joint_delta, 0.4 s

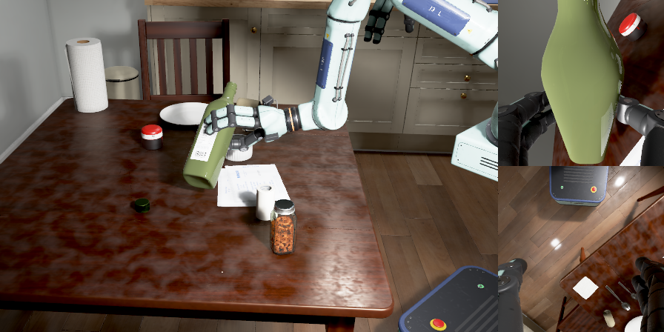R joints -41 36 -7 88 -36 82 -73, 530 49 328, 0 0 -100, 0 100 0, 152, tips 0 -92 177, 15 90 178, -15 90 178. L joints 17 47 -19 118 46 -87 53, 619 630 140, 65 73 -22, 29 -50 -82, 70, tips 0 52 176, 15 -41 178, -15 -41 178. Torso joints 498. Camera -348 1399 696, 66 -60 -46, -67 -74 1

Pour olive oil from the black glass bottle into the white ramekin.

R500498500502500498501500 L564417524516385614598485t500468494i500521495m500522495
